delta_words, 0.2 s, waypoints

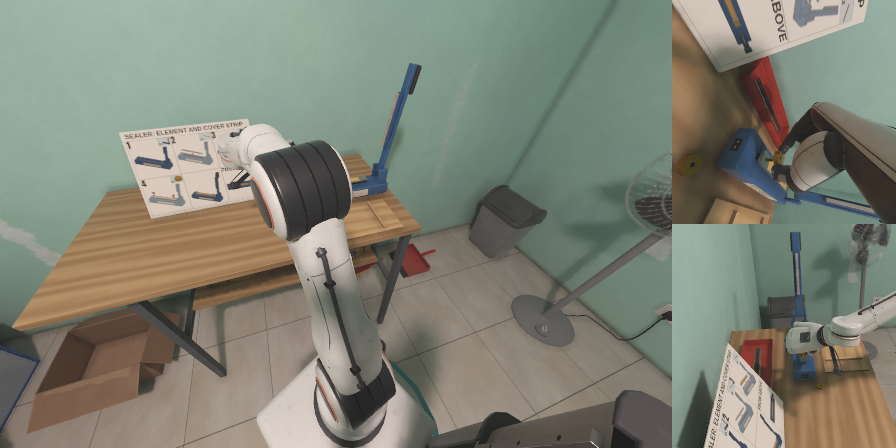R -120 457 732, 68 71 16, -18 -5 98, 9, tips 21 45 176, 23 88 178, 10 64 90, -14 61 80, -31 59 73. Base. Camera 566, 0 69 73, 100 0 0

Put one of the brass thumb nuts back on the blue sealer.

R right 8 away 1 cw 1 close 9t501509498i501490497m500500500r500500500l500500500 B500500500
